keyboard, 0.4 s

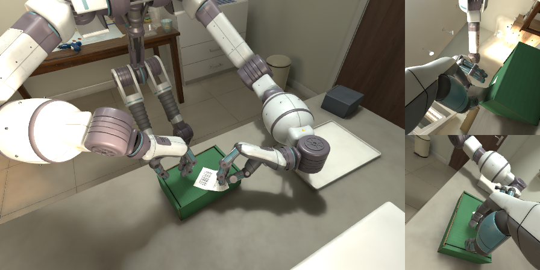R -110 526 400, -1 100 -1, 91 1 41, 30, tips 21 33 153, 30 84 155, 6 83 154. L 37 535 375, -73 55 -40, 68 67 -31, 0, tips 22 -50 153, 30 -64 155, 6 -63 154. Base. Camera 1420, -3 69 72, 100 5 0

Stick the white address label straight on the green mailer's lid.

R> f21 w7
